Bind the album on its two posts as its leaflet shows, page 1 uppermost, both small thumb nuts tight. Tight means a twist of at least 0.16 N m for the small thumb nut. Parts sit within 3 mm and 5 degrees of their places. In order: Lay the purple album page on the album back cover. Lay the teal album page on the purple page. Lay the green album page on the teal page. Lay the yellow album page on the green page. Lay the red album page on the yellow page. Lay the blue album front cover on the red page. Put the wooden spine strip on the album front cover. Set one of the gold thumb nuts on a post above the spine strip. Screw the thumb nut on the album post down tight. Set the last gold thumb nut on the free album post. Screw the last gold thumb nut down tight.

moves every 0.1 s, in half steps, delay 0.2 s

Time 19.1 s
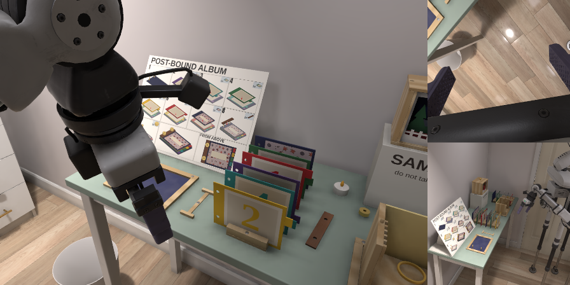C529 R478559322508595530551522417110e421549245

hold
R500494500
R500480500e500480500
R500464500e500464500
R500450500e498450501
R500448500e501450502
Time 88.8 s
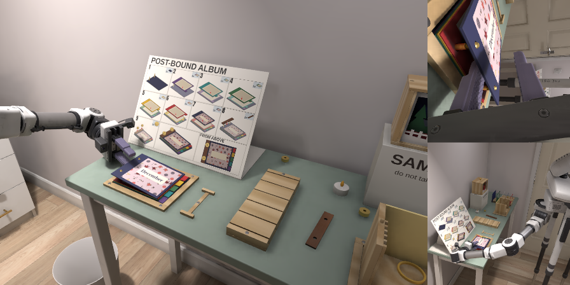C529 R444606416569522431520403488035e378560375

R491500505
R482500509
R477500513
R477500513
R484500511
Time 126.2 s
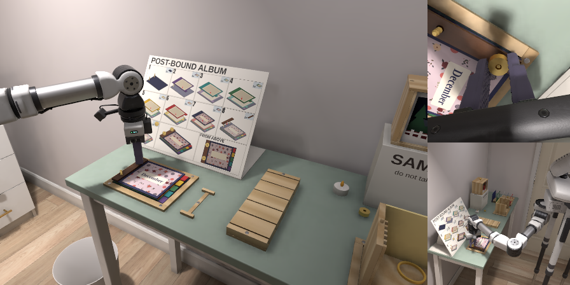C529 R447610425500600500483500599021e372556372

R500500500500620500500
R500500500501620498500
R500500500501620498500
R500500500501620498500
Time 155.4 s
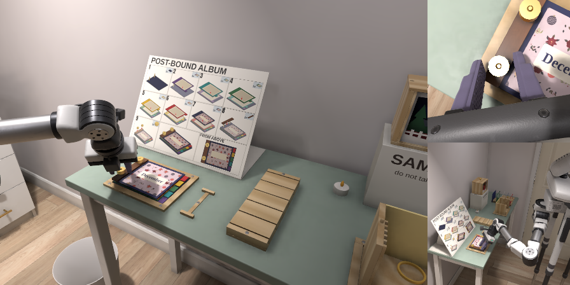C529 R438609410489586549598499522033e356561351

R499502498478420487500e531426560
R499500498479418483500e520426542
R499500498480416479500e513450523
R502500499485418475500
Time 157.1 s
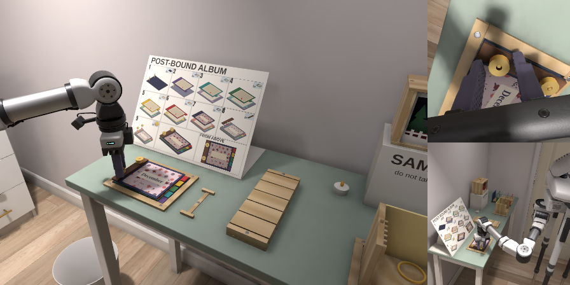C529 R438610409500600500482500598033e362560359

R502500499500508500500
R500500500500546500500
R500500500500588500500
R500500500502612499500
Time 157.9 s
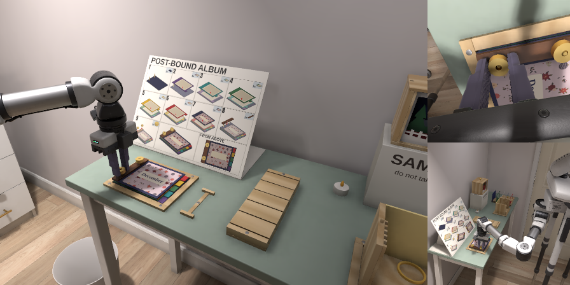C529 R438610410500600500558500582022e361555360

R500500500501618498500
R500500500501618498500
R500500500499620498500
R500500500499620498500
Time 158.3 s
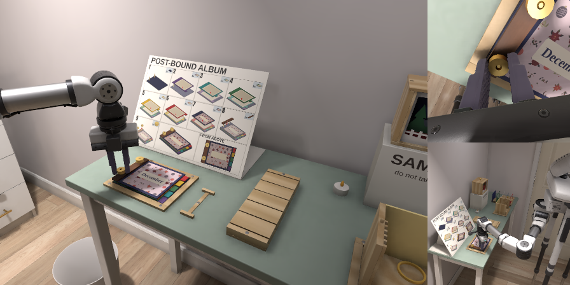C529 R438610410500600500599500514022e361552361

R500500500499618498500e498492499
R500500500499618498500
R501500498499618498500
R501500498499618498500
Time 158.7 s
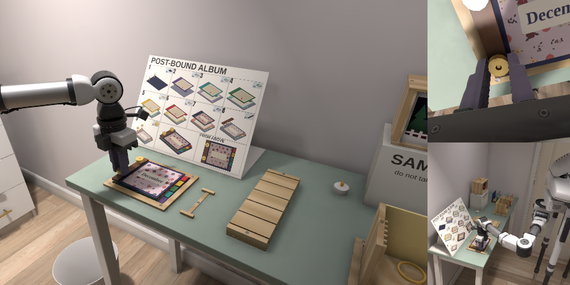C529 R438610410499600500578500437022e361548362

R500500500499618498500
R500500500499620498500
R500500500499620498500e498494499
R500500500499618498500
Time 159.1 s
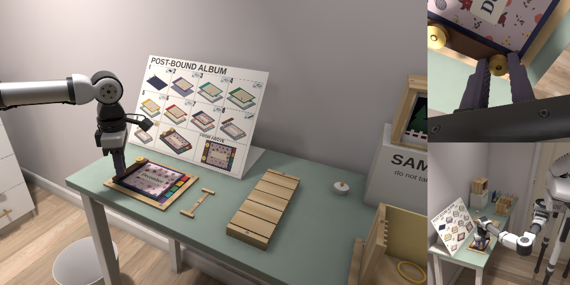C529 R438610410500600500507500400022e361545362

R500500500499618498500
R500500500499618498500
R500500500502620499500
R500500500501618498500e500492500
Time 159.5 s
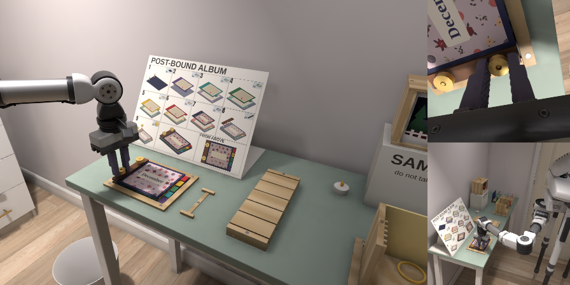C529 R438610409500600500432500427022e361543362

R500500500501618498500
R500500500499618498500
R500500500500620500510
R500500500499618498508e500498500
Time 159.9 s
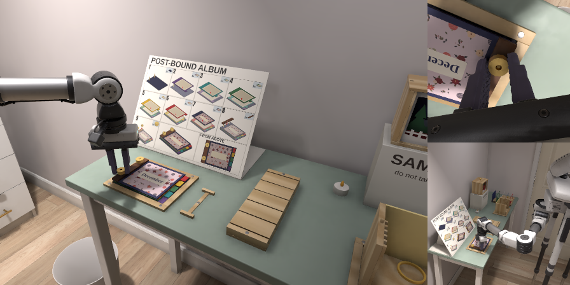C529 R438610409500600500400500500022e361541362

R500500500499602498500
R500500500499526498500
R500500500500442500500
R500500500501392502500e498508499
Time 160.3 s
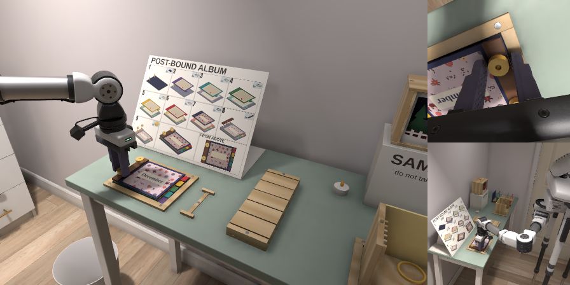C529 R438610410500600500426500567030e361540362

R500500500501382502500
R500500500501380502500
R500498500500380500500e502510499
R500500500500380500500
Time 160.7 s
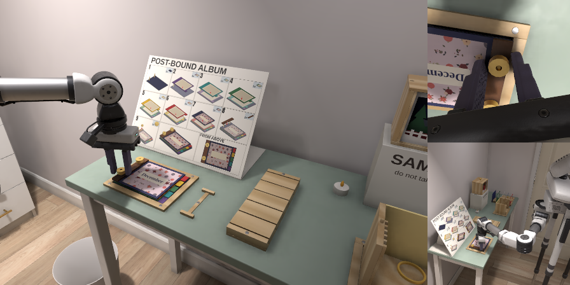C529 R438610410500600500400500503030e361541362

R500502500500380500500
R498502501499380502500
R500500500498382501500e499516498
R500500500500382500500
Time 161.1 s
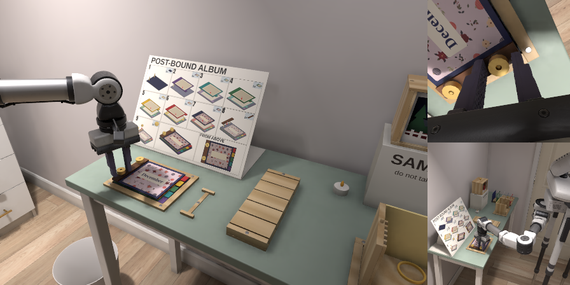C529 R438610409500600500431500428030e361542362

R500500500500380500500
R500498500501380502500
R500500500499380502500e502514501
R500500500499382502500
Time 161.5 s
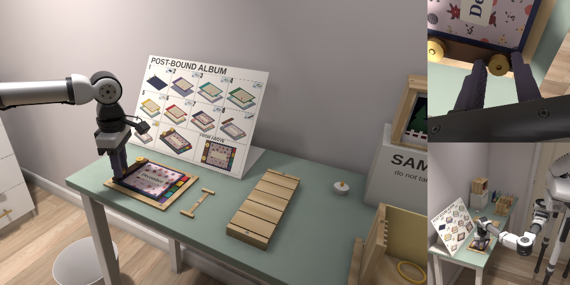C529 R438610410500600500506500400030e361545362

R500500500500380500500
R500500500500380500500e501518498
R500500500500380500500
R500500500501382502500
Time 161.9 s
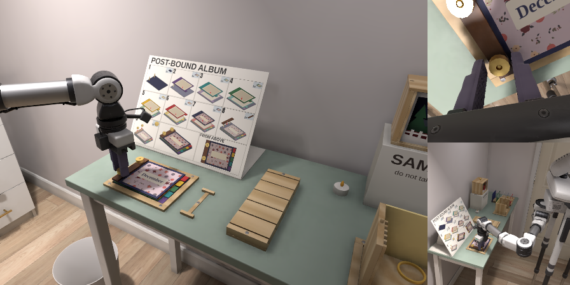C529 R438610409500600500577500436030e361547362

R500500500501382502500e504516501
R502500499499380502500
R500500500498380501500
R500500500500380500500e501520496
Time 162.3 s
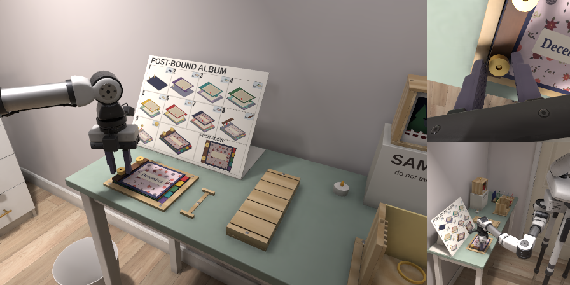C529 R438610409500600500599500513030e361550361

R500500500501380502500
R500500500501382502500
R501502502501382502470
R500500500500382500500e503528495
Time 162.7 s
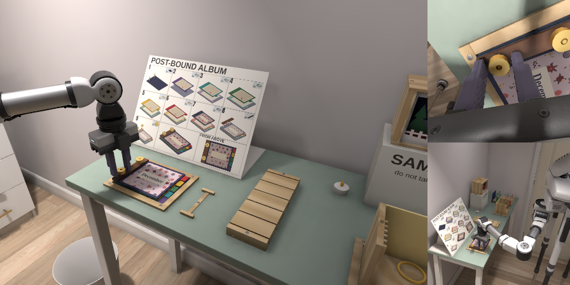C529 R438610409500600500557500582030e361554360

R500500500498390501500
R500500500498428501500
R500500500500470500500
hold
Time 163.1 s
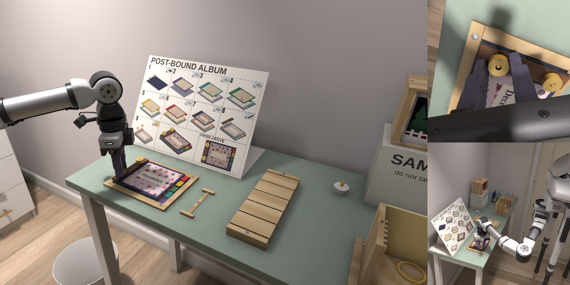C529 R438610409500600500484500599022e362559360

R500500500500500500500
hold
hold
hold
R500500500500546500500
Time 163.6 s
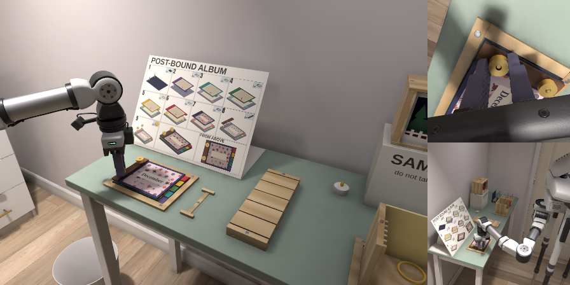C529 R438610409500600500478500598022e362560360

R500500500500592500500
R500500500500618500500
R500500500499618498500
R500500500499620498500
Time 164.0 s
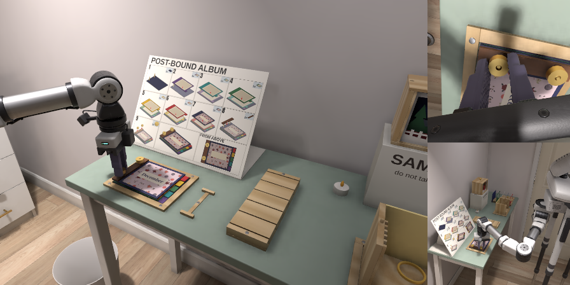C529 R438610409500600500518500598022e362558360

R500500500501620498500e498486501
R500500500502620499500
R500500500502618499500
R500500500499620498500
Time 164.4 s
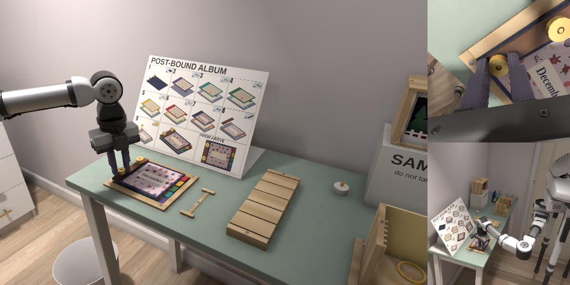C529 R438610410500600500584500554022e361553361

R500500500499620498500
R500500500499620498500
R499500498501618498500e497494497
R499500498501620498500
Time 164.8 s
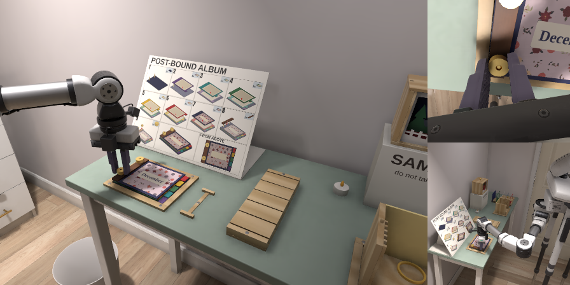C529 R438610410500600500599500485022e361549361

R500500500499620498500
R500500500499620498500
R500502500499618498500
R500502500499620498500
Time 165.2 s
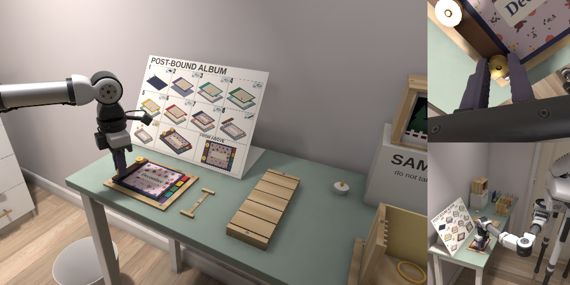C529 R438610409500600500547500412021e361547361

R500502500500620500500e501494502
R500502500500620500500
R500502500499618498500
R500502500499620498500
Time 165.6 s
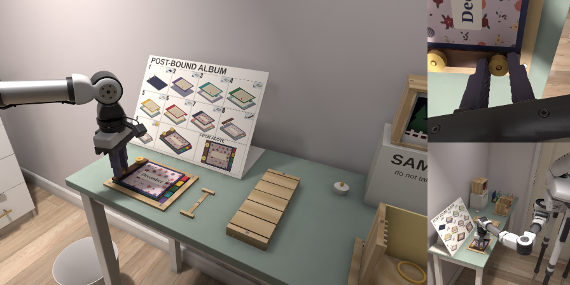C529 R438610409500600500467500405021e361544362

R500502500499620498500
R500502500502620499500
R500502500502620499500e500496500
R500502500501620498500
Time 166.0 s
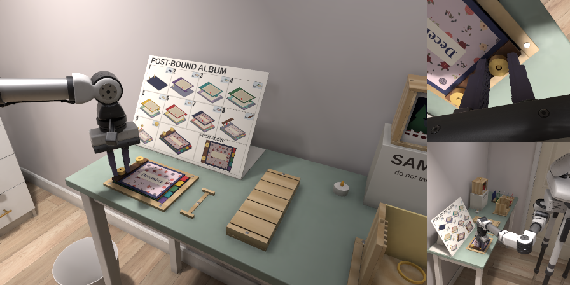C529 R438610409500600500413500451021e361542362

R500502500499618498510
R500502500499618498509
R500502500500602500500
R500500500500526500500
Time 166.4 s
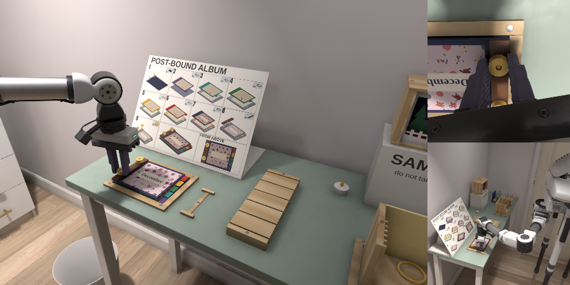C529 R438610409500600500408500539021e361540362

R500500500500442500500e500508500
R500498500500392500500
R500500500500382500500
R500500500501380502500
